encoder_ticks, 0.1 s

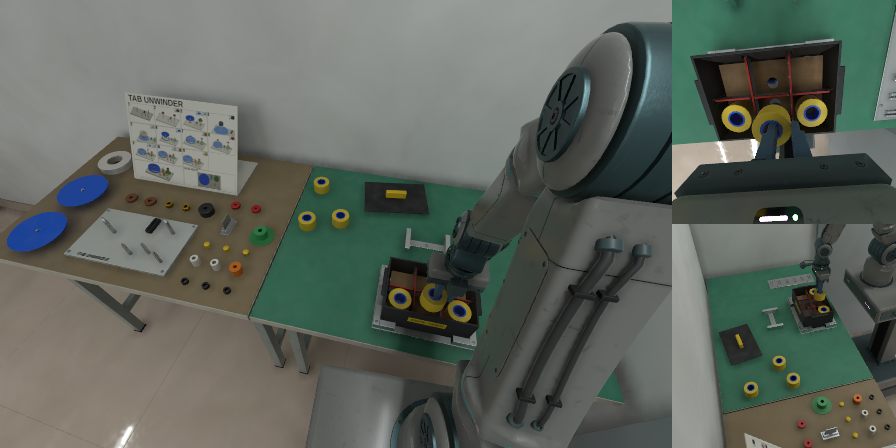R joints -6 14 -12 143 8 23 -9, 360 -24 942, 1 0 -100, -6 -100 0, 19. Torso joints 563. Base. Camera -1 163 1570, 64 11 -76, 17 -99 0
1975,2210,1912,3675,2134,2309,1951,19,563,0,0,2048

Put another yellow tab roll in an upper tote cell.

1994,2249,1932,3679,2158,2266,1928,18,563,0,0,2048
